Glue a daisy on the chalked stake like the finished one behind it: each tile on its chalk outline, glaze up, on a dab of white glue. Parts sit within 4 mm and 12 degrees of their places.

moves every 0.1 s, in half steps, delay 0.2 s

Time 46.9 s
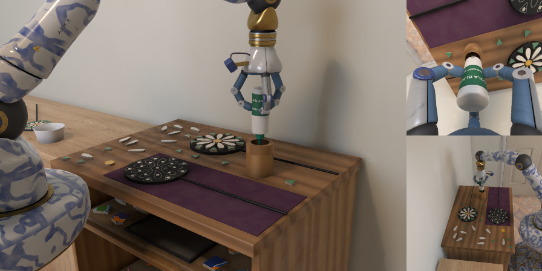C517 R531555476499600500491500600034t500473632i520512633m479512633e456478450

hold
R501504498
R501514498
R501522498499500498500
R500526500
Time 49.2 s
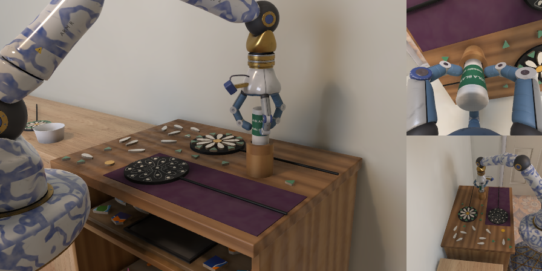C517 R532566476501600500491500600049t500466635i528516634m472515634e457479451

hold
R500492500
R500480500501502502500
R500462500501500502500
R501444498t500499500
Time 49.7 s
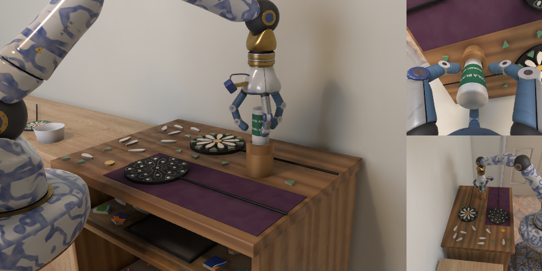C517 R532564476500600500492500600057t500464638i532519638m468518638e457479451

R490430505500496500500t500499501
R474422519500494500500i499499499m501500499
R448442537500494500500t500505496i494497495m505497495
R424476553499494502500t500512494i490494495m510494495
R424524553499494502500t500511495i490494496m510494496
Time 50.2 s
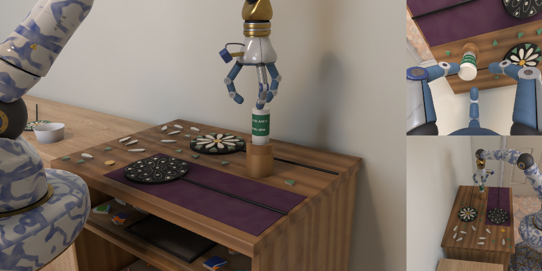C517 R526547480500600501488500599054t500464638i530518636m470517636e450473450

R443570540i492495498m508495498
R467600522500496500500
R485612510500494500500t500502500
R495608503500494500500t500503500
R498600499500494500500
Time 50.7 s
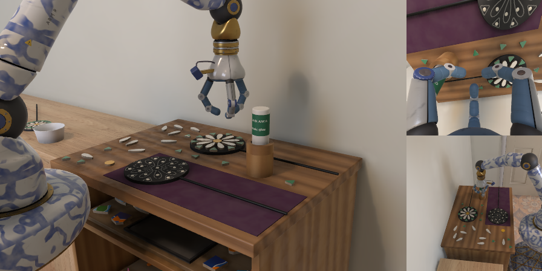C517 R512566489500600500483500599030t500475633i519511632m481511632e446472454

R501584498
R501566498500496500500
R500546500
R500530500
R500514500
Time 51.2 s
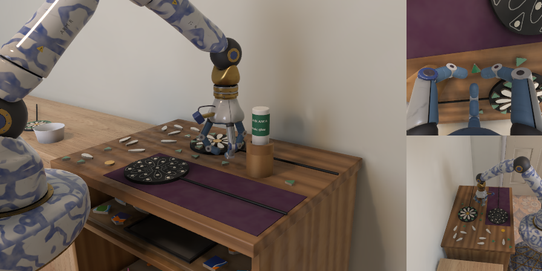C517 R512588489499600500479500598027t500478633i519511632m481511632e453479458

hold
hold
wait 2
R496502501502498499500
R494506500
R496514501
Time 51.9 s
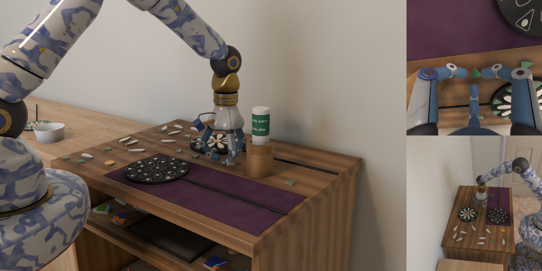C517 R512590489500600500478500598027t500478633i519511632m481511632e454479458

R498520501
R500514500
hold
Rm500500501
Rt500501501i498499501m502499501
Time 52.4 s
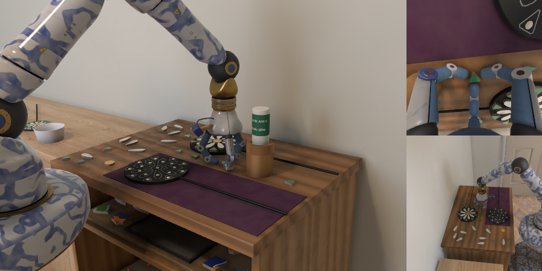C517 R511593489500600501478499597027t500479632i519511632m481511632e455480458

Rt500503501i496498501m504498501
Rt500504501
Rt500504500i496498500m504498500
Rt500503500i496498500m504498500
Rt500503500i496498500m504498500
Rt500503501i496498501m504498501
Rt500503501i496498501m504498501
